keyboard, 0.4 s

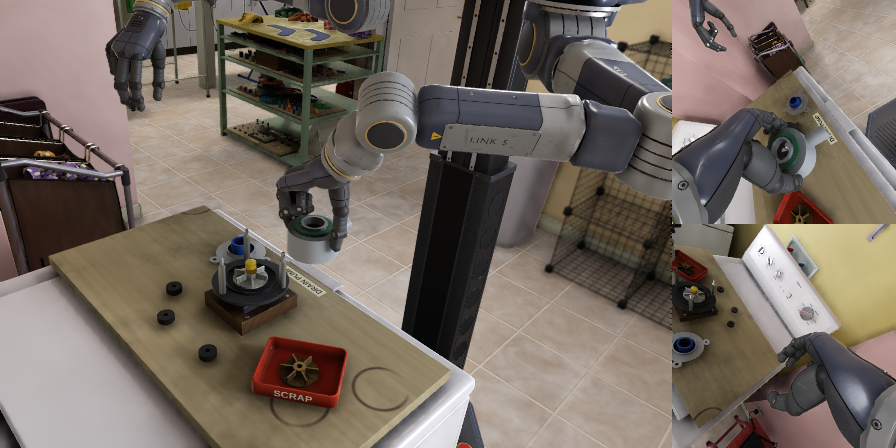R -312 293 922, 0 100 0, -30 0 -96, 46, tips 15 17 124, 23 77 125, 6 77 125, -10 40 66, -22 39 59. L -2 385 656, 0 100 0, 71 0 -70, 69, tips 16 -7 125, 24 -91 126, 6 -90 125, -10 -42 56, -22 -42 51. Base. Camera 567, 4 49 87, 100 -7 0

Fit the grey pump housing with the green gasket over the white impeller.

L> a75 w18 x15
